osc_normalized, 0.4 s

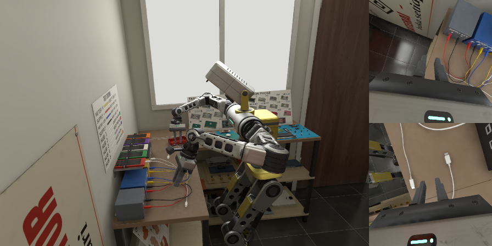R 411 -274 87, 5 44 -90, 99 -13 -1, 24. L 447 370 205, 43 6 -90, 14 -99 0, 21. Base. Camera 448 1152 740, -6 -94 -34, -99 8 -6

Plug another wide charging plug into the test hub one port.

[0.395, 0.290, -0.096, 0.055, -0.006, 0.134, 0.56, 0.000, 0.000, 0.000, 0.000, 0.000, 0.000, 0.63, 0.000, 0.000, 0.000]
